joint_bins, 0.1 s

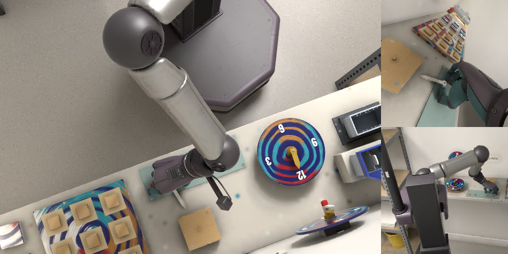R joints 74 81 40 90 62 -65 -42, 363 -435 1, -2 -6 -100, -28 -96 6, 13, tips 17 28 106, 17 67 107, 6 43 74, -10 40 66, -22 39 60. Torso joints 858. Base. Camera 411 -420 1320, -10 8 -99, 61 79 1

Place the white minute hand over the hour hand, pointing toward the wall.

128 128 128 128 128 128 128 33 128 128 128 128 128 128 128 128 128 128 128 128 128 128 128 128 128 128 128
